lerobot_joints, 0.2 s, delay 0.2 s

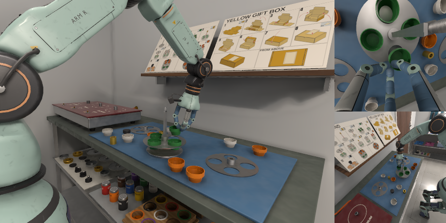R joints 6 29 91 18 56 -62, 501 1 103, -6 24 -97, 71 69 13, 1, tips 0 -8 146, 9 5 146, -7 4 145. Torso joints 230. Base. Camera -63 -448 291, 72 68 -17, 69 -72 2
{"j1.pos": 6.4, "j2.pos": 29.5, "j3.pos": 91.0, "j4.pos": 17.5, "j5.pos": 56.3, "j6.pos": -61.7, "grip.pos": 1, "thumb_x.pos": 0.0, "thumb_y.pos": -7.5, "thumb_z.pos": 145.6, "index_x.pos": 8.9, "index_y.pos": 4.8, "index_z.pos": 146.5, "middle_x.pos": -7.1, "middle_y.pos": 4.2, "middle_z.pos": 145.4, "t1.pos": 230.4, "forward.pos": 0.0, "left.pos": 0.0, "turn_left.pos": 0.0}

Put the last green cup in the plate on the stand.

{"j1.pos": 5.9, "j2.pos": 29.2, "j3.pos": 92.2, "j4.pos": 17.8, "j5.pos": 55.4, "j6.pos": -61.5, "grip.pos": 0, "thumb_x.pos": 0.5, "thumb_y.pos": -2.1, "thumb_z.pos": 143.2, "index_x.pos": -1.5, "index_y.pos": -2.1, "index_z.pos": 139.8, "middle_x.pos": 0.6, "middle_y.pos": 2.8, "middle_z.pos": 141.5, "t1.pos": 230.4, "forward.pos": 0.0, "left.pos": -0.1, "turn_left.pos": 0.0}
